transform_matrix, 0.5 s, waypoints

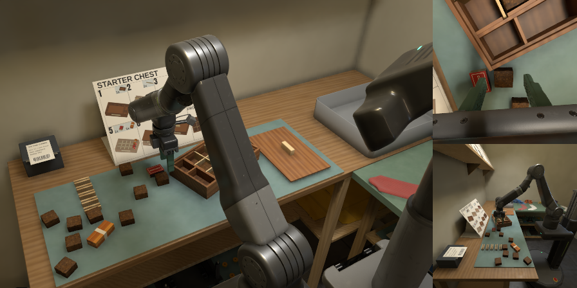R 608 20 930, -1 -1 -100, -100 5 1, 58. Base. Camera -312 363 1741, 69 -40 -60, -48 -88 2
matrix: -0.054 -0.999 -0.006 0.608 -0.998 0.054 -0.007 0.020 0.008 0.006 -1.000 0.930; gripper: 0.058
base: 0.000 0.000 0.000

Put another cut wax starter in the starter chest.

matrix: -0.137 -0.991 0.002 0.612 -0.991 0.137 -0.001 0.039 0.000 -0.002 -1.000 0.922
